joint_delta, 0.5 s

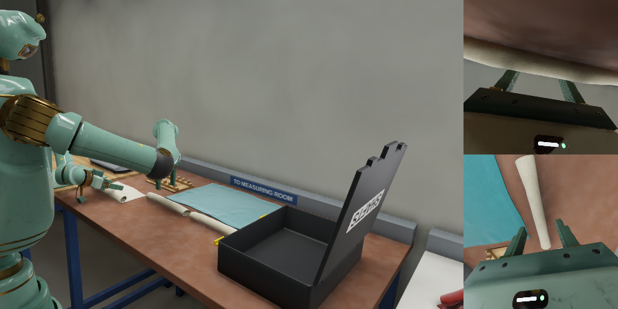R joints 69 25 -62 86 108 -127 8, 524 -137 93, -1 0 -100, -100 0 1, 59. L joints 77 30 -127 119 23 -112 -22, 467 138 33, 91 0 -41, 0 100 1, 78. Torso joints 326. Base. Camera -206 -1066 509, 75 62 -24, 65 -76 4

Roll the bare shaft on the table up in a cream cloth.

L455519521550498425506500 B500500500
